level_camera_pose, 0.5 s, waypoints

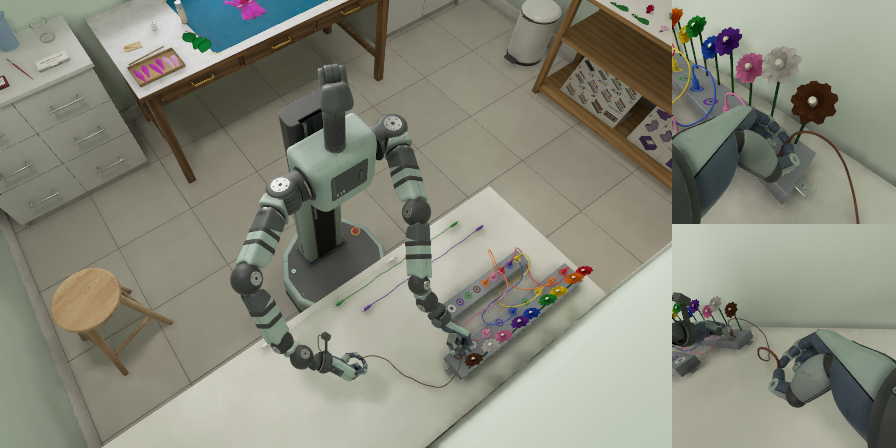R 48 1466 369, 71 50 49, 57 -1 -82, 0, tips 14 30 91, 16 45 92, 6 37 56, -8 35 49. L 355 1501 389, 4 49 -87, -99 -8 -8, 0, tips 15 -31 91, 16 -45 92, 6 -37 56, -9 -36 49. Base. Camera 1570, -2 86 50, 100 3 0
R512866342571550549557499418000t500500500i500500500m500500500r500500500 L589875347504549413401492492000t500500500i500500500m500500500r500500500 B500500500

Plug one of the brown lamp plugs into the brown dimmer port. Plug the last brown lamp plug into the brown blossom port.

Rt500504499i501496498 L589876348504549413401492492000t501497498i500504498r500501501
